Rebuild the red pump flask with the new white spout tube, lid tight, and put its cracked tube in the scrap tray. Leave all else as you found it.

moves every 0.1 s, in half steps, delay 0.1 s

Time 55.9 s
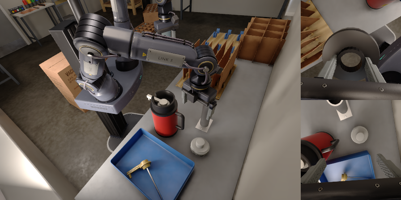C547 R534625341499600500570501429110e460541347 L511599439500600500406500467057e454515487

R529594476500468498500
R515612487500476498500
R506622496498482498500
R502626498498484498500
R502616500500486500500
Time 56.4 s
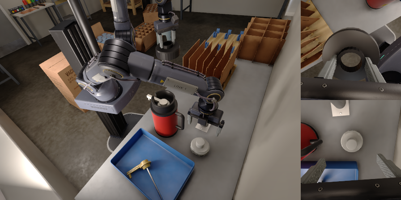C547 R539651337500600500584500445110e469553342 L511599439500600500405500467057e454515487

R502598500500488500500
R502572500500490498500
R500548500500494498500
R498526500
hold
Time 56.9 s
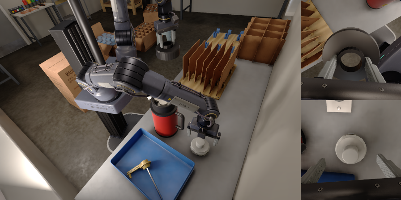C547 R540673336500600500588500453110e477567339 L511599439500600500406500467057e454515487

hold
hold
R498512502
R498526502
R498540500498498500500
R498546500
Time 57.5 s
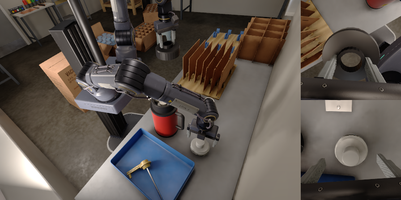C547 R540677336500600500588500453110e478570339 L511599439500600500405500467057e454515487

R498546502
R498542502
R498532502
R500520500
hold
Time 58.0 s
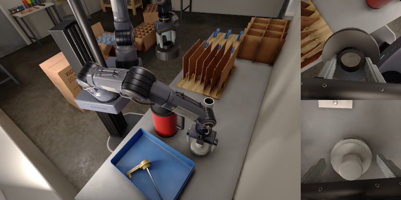C547 R539688336500600500589500453110e481577339 L511599439500600500406500467057e454515487

hold
hold
R498498502500500500479
hold
hold
hold
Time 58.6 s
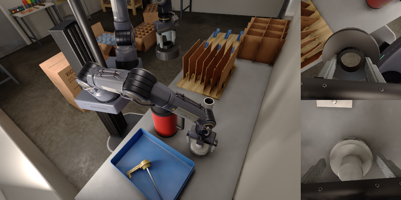C547 R540689336500600500589500453110e481577339 L511599439500600500406500467057e454515487

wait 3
R498498500500500500497
R498498500500500500497
R498498502500500500497
hold
R498488502
R498468500
R500440502500502498500
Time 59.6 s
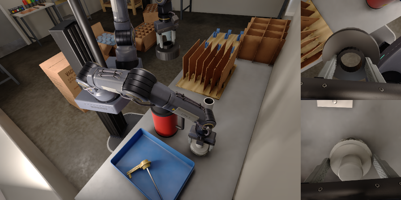C547 R539688336500600500589500453091e481577339 L511599439500600500406500467057e454515487

R498414504
R496396504500504500500
R494390504500508502500
R494386506500510500500e464440506
R492386506500512500500
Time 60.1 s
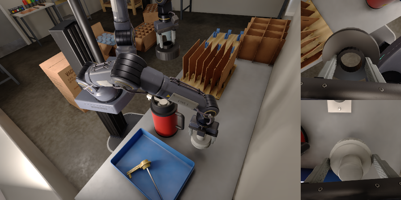C547 R539666337500600500587500450091e475562341 L511599439500600500406500467057e454515487

R492386504500512500500
R492384508500512500500
R492388508500512500500
R490388509500510502500
R483400513500510502500
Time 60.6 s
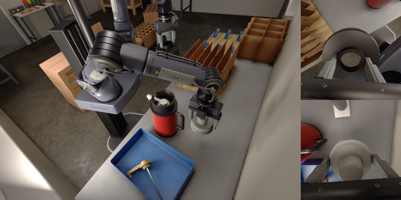C547 R537635338501600499581499441091e465547344 L511599439500600500405500467057e454516487

R473416523500512500500
R460434534500512500500
R448454545500512500500
R435474558500512500500
R424492568500512500500
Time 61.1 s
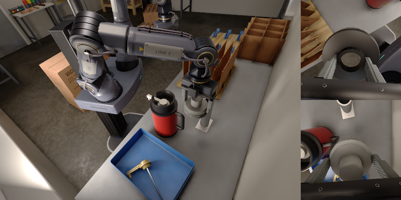C547 R529615345500600499574499433091e454535349 L511599439500600500406500467057e454516487

R418502572500510500500
R414506573502510500500
R418508570502510502500
R427506564500510502500
R441504553500508502500
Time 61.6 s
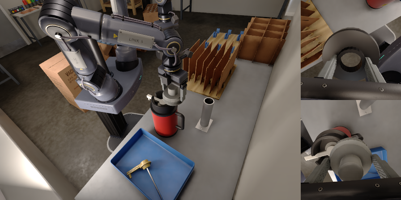C547 R506616366500600500566500425091e434524356 L510599439500600500405500467057e454516487

R456502538500506500500
R473502521
R487500511
hold
hold
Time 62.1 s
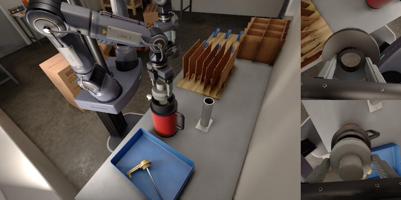C547 R498617373500600499563499423091e430523357 L511599439500600500405500467057e454516487

hold
R500506500
R500514500
R498522500500502500500
R498524500
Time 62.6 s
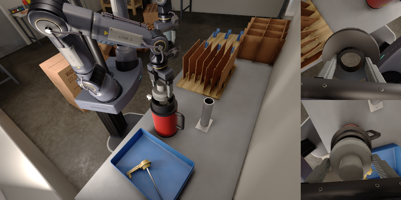C547 R499619373500600499563500423091e431523357 L511599439500600500405500467057e454516487

R498524500
R498524500
R498526502
R498526502
R498520502
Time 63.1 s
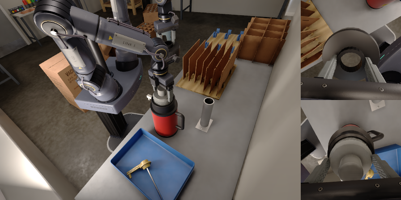C547 R498627372500600500563500422091e436524356 L511599439500600500406500467057e454516487

R498514500
R498508500
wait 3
R498498502500500500519
hold
hold
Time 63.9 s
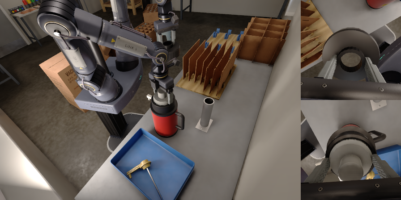C547 R498629372500600500563500422091e437525356 L511599439500600500406500467057e454516487

hold
hold
hold
hold
R498498500
R498488500
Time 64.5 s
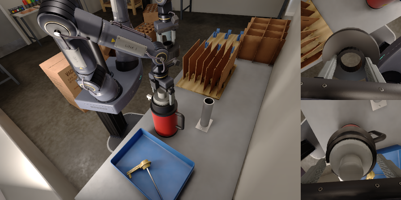C547 R498629372500600500563500422110e437525356 L511599439500600500406500467057e454516487

R498470500
R498450502
R498436502
R507436488504496498500 L495498490
R522446467512490493500 L492500470
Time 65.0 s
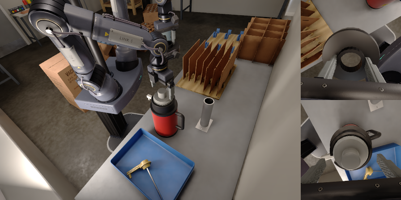C547 R499616371501600501564500423110e430523357 L510599438500600500406500467057e454516486

R539468440519486489460 L489500447500498500500
R552484415527482485460 L486500429500496500500
R557494405529478482460 L484500417500496500500
R559496403529476482500 L481502407498496500500
R554506415529476480500 L479502403
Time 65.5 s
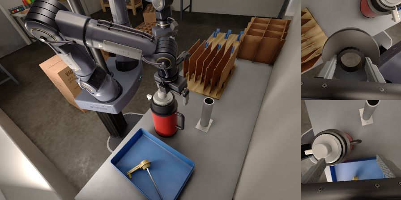C547 R511612352510597522575507434102e431526351 L507600421500600501406500465057e453516474

R545522434531476478460 L481500405498496500500
R528548460533474478460e532564428 L481500405500496500500
R513574487535472478500 L481502405500496500500
R502596506535472478500 L481502405
R497606518535472478500 L481500405498496500500
